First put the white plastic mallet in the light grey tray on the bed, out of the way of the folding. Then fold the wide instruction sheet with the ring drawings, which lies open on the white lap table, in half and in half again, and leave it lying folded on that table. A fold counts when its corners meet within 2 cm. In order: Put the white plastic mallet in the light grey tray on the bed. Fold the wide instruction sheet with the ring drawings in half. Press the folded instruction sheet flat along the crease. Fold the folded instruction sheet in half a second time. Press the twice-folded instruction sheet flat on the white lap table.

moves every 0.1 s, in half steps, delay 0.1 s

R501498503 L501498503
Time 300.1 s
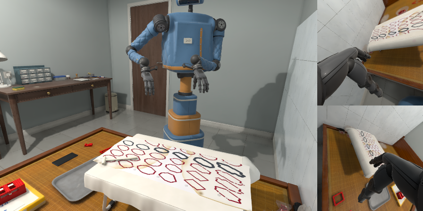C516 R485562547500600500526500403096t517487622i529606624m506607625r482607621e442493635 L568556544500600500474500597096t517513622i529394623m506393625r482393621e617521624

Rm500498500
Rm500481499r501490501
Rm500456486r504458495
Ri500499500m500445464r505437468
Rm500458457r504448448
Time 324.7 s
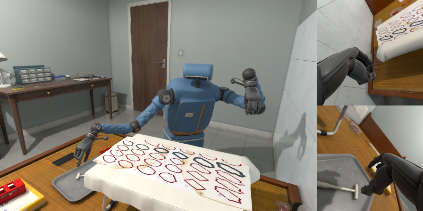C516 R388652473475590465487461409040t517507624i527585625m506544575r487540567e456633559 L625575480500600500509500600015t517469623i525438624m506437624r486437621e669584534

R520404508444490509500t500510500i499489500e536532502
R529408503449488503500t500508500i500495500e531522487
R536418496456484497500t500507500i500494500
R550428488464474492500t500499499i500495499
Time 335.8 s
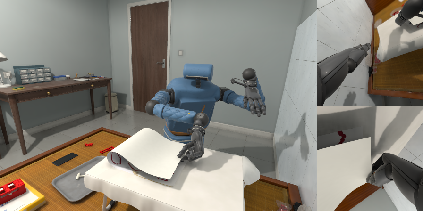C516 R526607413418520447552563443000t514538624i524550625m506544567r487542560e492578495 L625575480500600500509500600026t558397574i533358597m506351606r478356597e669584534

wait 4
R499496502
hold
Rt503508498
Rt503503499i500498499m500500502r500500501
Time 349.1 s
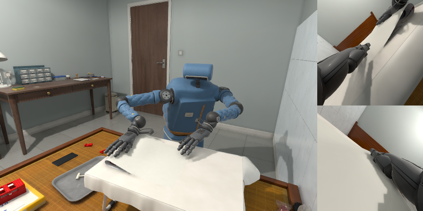C516 R458624437480589459461454420027t558603574i533641600m506653601r478644597e437581545 L544622448480596481569527567026t558397574i533358596m506350606r478356597e628584526

R499496502 L499524502
R499506502 L500520504
R498518504 L500516506m500497496
R497526503 L500512504m500500499
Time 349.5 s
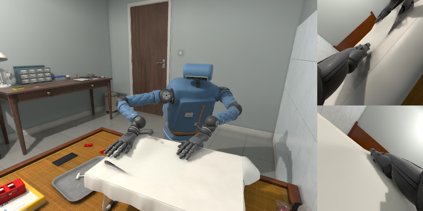C516 R458626437480589459461454420027t558603574i533641599m506653601r478644597e437582545 L543628448479596480569529567028t558397574i533358596m506347602r478356597e627587526

R497530503 L502508505m500500499
R498528504 Lm500500499
R501524503 Lm500500498
R501520503 Lm500500498
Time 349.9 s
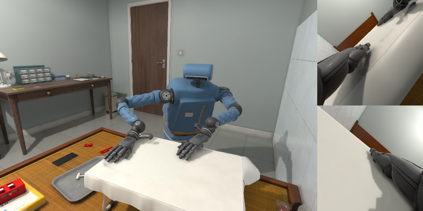C516 R458632437480588458461453421028t558603574i533642598m506653601r478644597e437584544 L543628448479595479568530567029t558397574i533358596m506346600r478356597e627587526

R500522504502500501500 Lm500501498
R498524504i500502497 Lm500501497
R498522504 Li500500501m500501497
R498512504i500502496 Lm500501499
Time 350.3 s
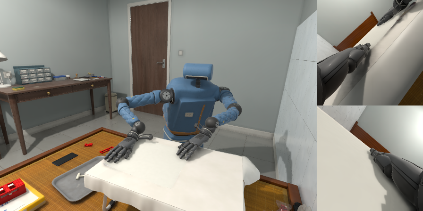C516 R458632437481588457461453421028t558603574i533642598m506653601r478644597e437584544 L543628448479596480569529567029t558397574i533357595m506346598r478355596e627587526

R498500504i500502496m500499501 Lm500500501r500501502
R499482502i500502496 Li500502503m500500503
R501462503i500502495 L500500504i500502502m500502505r500502503
R500444504i500502497 Li500503503r500503503
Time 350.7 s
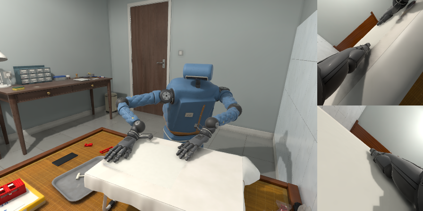C516 R458630437480589459461454420028t558603574i533642597m506653602r478644597e437584544 L543629447479596480569529567030t558397574i534355595m506345598r478354595e627587526

R497440507 Lm500503505r500502502
R488440513i500499502 Li500502501r500502502
R481436520 Li500502501
R473432530 Li500502501m500503504
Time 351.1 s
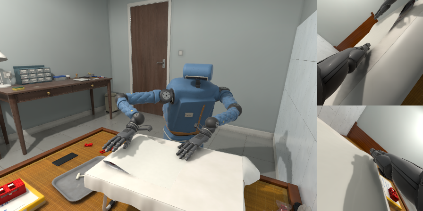C516 R456618439480589459461454420028t558603574i533644595m506653602r478644597e436577547 L543628447479595479568530567029t558397574i533358597m506346600r478356597e627587526

R465430538 Li500502500r500501501
R460430540e502420548
R462434540e504436549 Li500501498
R469446533
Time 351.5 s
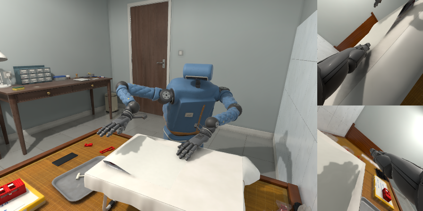C516 R448603447480589458461454420028t558603574i533643597m506653602r478644597e435557557 L543628448479595479568530567028t558397574i533358596m506346601r478356597e627587526

R477460525 Li500502501r500501501
R490480513 Li500501502m500504503
Li500500502
R501496503 Li500500502r500501500
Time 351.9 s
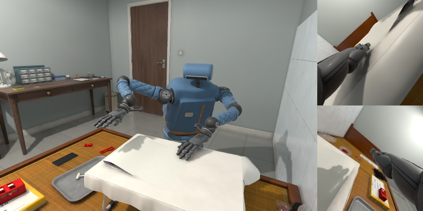C516 R444596451480589458461454420028t558603574i533643597m506653602r478644597e437548564 L543628447479595479569530567028t558397574i533359596m506346600r478356597e627587526

Li500501503
Li500500501
Lm500504504r500500501
Lm500504505r500501502
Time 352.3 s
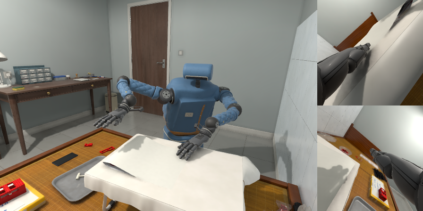C516 R444596451480589459461454420028t558603574i533643597m506653602r478644597e437548565 L543628447479596479569530567029t558397574i533357596m506346599r478356597e627587526

Lr500500501
Lr500501501
Lm500505506
hold
Rt509495501i499496504m500495505r500499501 Lm500505506
Rt521475515i498485514m500461522r502484513 Lm500505506
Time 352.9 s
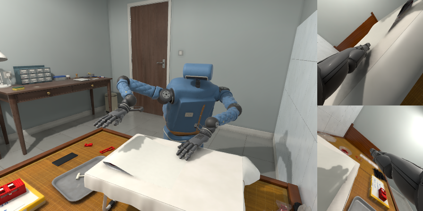C516 R444596451480589458461454420028t558603574i533643597m506652602r478644597e437548564 L543628448479595479568530567029t558397574i533357597m506346600r478356597e627587526

Rt518446534i497477520m500413512r506434520 Lr500500501
Rt490420545i497470521m500404476r509404490
Rt445409535i497479513m500434455r506419457 Lm500506506r500499500
Rt442434517i498484508 Lr500499499
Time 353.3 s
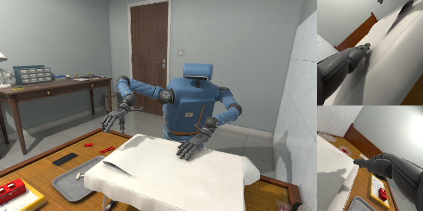C516 R444596451480589459461454420029t571539614i530616619m506555603r486560607e437548564 L543628448479595479568530566029t558397574i533357597m506346601r478356597e627587526

Rt462464502i499493503 Li500500499m500506507r500498498
Rt488485496m500498493r500499493 Lr500498497
Rt493494498m500499495r500500495
R499496502498498499500t494506501i500497501 L501504507r500499498
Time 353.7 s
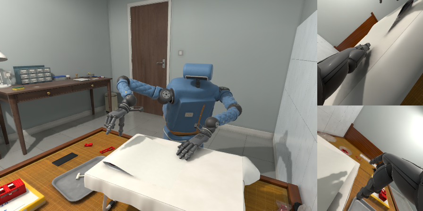C516 R444596451480589459461454420069t522489622i529605624m506544577r487540570e437548564 L543628448479595479568530566029t558397574i533358596m506346601r478356597e627587526

R492496508494494498500t495514501i499492501m500500499 L499504513m500507507r500499498
R488494514489488495500t498517501i499489501 L495506517i500500501
R483492521483482493500t500512500i499488500 L490506524
R478492528482476492500t500511500i499489500 L486506529
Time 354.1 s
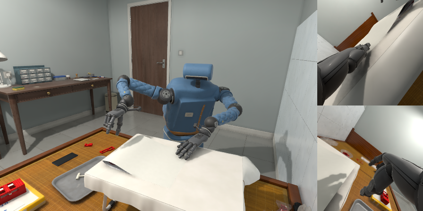C516 R441595453486586450467449421047t517504624i528593625m506543575r487540567e436548571 L542628450478595479568530567029t558397574i533357596m506347601r478356598e628587526

R474494531480474492500t500513500i499488500 L485506531
R474494531478474491500t500508500i499488500 L485506531r500498497
R474496531476474490500t500505500i499489500 L485506531r500498496
R473496530476474490500i500495500 L485506531r500498496
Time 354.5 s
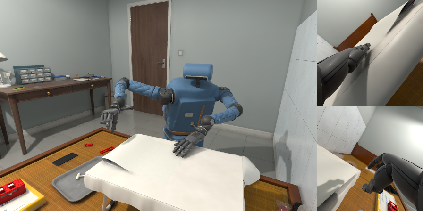C516 R437594459501577437478439424030t517515624i527580625m506543575r487540567e435554582 L539628454479595479568530567028t558397574i533357597m506347601r478356598e628587526

R473494528478472491500i500496500 L484506533m500507508r500498495e494496500
R475494529478472491500t500501500 L484506533r500497494
R475496529478474491500t500499500 L485506531r500497495
R476496527478474491500t500504499i499494499m500500498r500500498 L487506527m500508508r500501501
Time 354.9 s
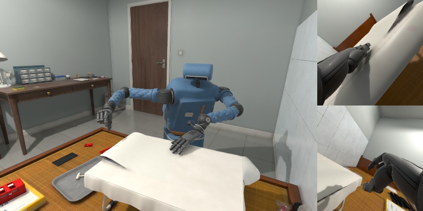C516 R431594465523563425489426434027t517516624i526575625m506543575r487540567e433578592 L535628460479595479568530567029t558397574i533357596m506346600r478353593e629586526

R476494527478472491500t500502500i500499500m500501500r500500499 L488506523r500502504
R477496525478472491500i500501500r500500501 L492506520m500509509
R482504518480470490500m500500501r500500501 L496506516
R490514509486470492500 Lr500501501
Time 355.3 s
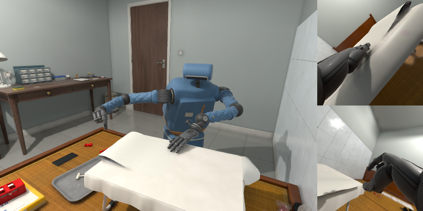C516 R427594470541549423495417444024t517518624i526574625m506544575r487540567e434587591 L533628463478595479568530567029t558397574i533357596m506346600r478355596e629587526

R502526496492468494500 Lm500509509
R510538487495464496500
R517548481499464497500
R519546480501466498500 Lm500509510
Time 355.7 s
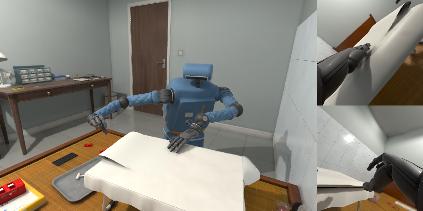C516 R428603468564543436507414450025t517518624i526575625m506544575r487540567e432590572 L533628463478595479568530567029t558397574i533357597m506347600r478356597e629587526

R514532486501476498500 Lm500510510
R509518493502484501500e508474434
R508514497502488501500e508466434
R507512494502488501500e515466426
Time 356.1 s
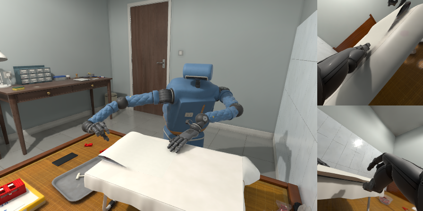C516 R431609466573543446514414451025t517518624i526575625m506544575r487540567e433584556 L533628463478595479568530567028t558397574i533357597m506347601r478356597e629587526

R507510494500490500500 Lm500510510
R515514491501488498500
R523520486501484498500
R536522480500484500500
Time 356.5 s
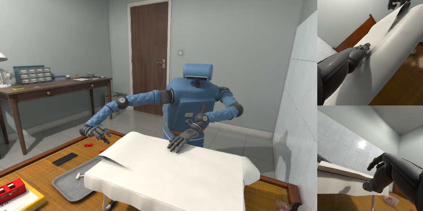C516 R433613463578542454519414452025t517518624i526575625m506544575r487540567e439583539 L533628463478595479568530567029t558397574i533357597m506347601r478356597e629587526

R544514481501490498500 Lm500510511
R543502485501496498500
R540496486e494492510
R538494486e492496514 Lm500510510
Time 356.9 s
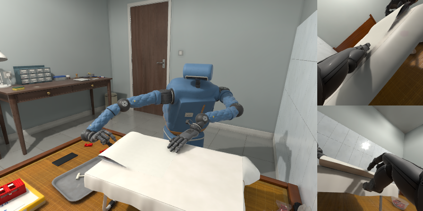C516 R441616459581542459520414453025t517518624i526575625m506544575r487540567e441583536 L533628463478595479568531567028t558397574i533357597m506347602r478356597e629587526

R532494491
R522494494
R512494498
hold
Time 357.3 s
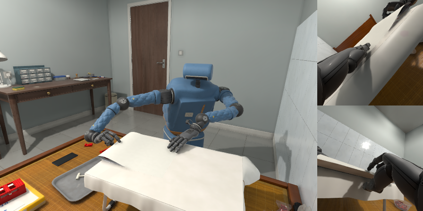C516 R447616456581542458520414453025t517518624i526575625m506544575r487540567e439582539 L533628463478595479568531567028t558397574i533357597m506347602r478356597e629587526

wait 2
R501496503
Rt500502500i500499500
R501492498t500506500i500495500
R498488495501498503500
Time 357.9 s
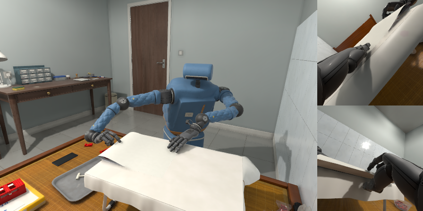C516 R446615456581542458520414453022t517520624i526573625m506544575r487540567e439582539 L533628463478595479568531567028t558397574i533357597m506347602r478356597e629587526

R498478495505502504500t500505500i500495500 Lm500510509
R499468497507510503500t500504500i500495500
R499460502509516504500t500504500i500495500
R503454503510518506500t500504500i500495500
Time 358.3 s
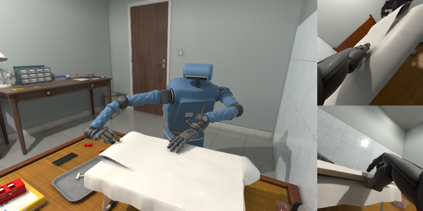C516 R446611455578546457520417448014t517525624i525568625m506544575r487540567e437581543 L533628463478595479568531567028t558397574i533357597m506347601r478356597e629587526

R512456503510522508500t500504500i500495500e478502575 Le491504501
R521462502510522508500t500504500i500495500
R522470500508518508500t500505500i500495500
R518474499502514505500t500505500i500495500 Lm500511511
